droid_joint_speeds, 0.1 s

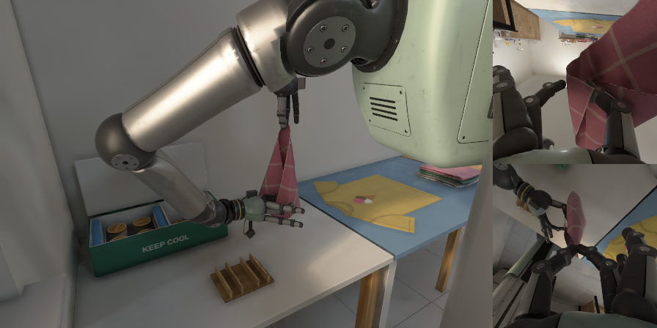R joints 129 -17 -123 83 -47 42 -134, 477 153 404, 0 2 -100, 86 -51 -1, 0, tips 0 -5 146, 23 78 145, 0 8 148, -23 78 145. L joints 32 61 -89 88 12 50 -47, 428 163 164, 23 -97 -10, 97 23 0, 26, tips 0 23 145, 23 -99 133, 0 -22 146, -23 -103 129. Torso joints 888. Base. Camera -312 401 573, 93 -15 -34, -17 -98 -3

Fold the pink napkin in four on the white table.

[0.00, 0.00, 0.00, 0.00, 0.00, 0.00, 0.00, 1.00, 0.000, 0.000, 0.000, 0.000, 0.000, 0.000, 0.000, 0.000, 0.000, 0.000, 0.000, 0.000, -0.01, 0.00, 0.00, 0.02, 0.00, -0.01, -0.01, 0.77, 0.000, 0.000, 0.000, 0.000, 0.000, 0.000, 0.000, 0.000, 0.000, 0.000, 0.000, 0.000, 0.000, 0.000, 0.000, 0.00]
